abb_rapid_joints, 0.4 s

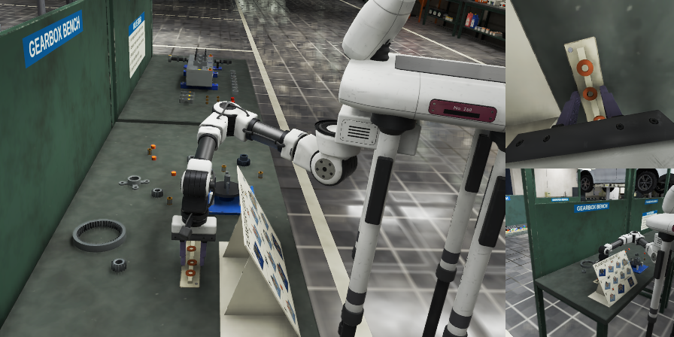R joints 19 98 -95 123 -86 81 -7, 546 273 24, 1 1 -100, 94 34 1, 38. Torso joints 631. Base. Camera 149 1295 786, 22 -89 -41, -96 -27 7
MoveAbsJ [19.3,98.4,-95.2,122.8,-86.5,80.7,-7.2], vmax, fine, tool0;
g_MoveTo 37.7;
Set_torso [631.1];
Set_base [0.0,0.0,0.0];

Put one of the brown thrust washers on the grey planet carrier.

MoveAbsJ [19.4,98.7,-94.6,122.8,-85.9,81.0,-7.3], vmax, fine, tool0;
g_MoveTo 18.7;
Set_base [-0.1,0.1,0.0];
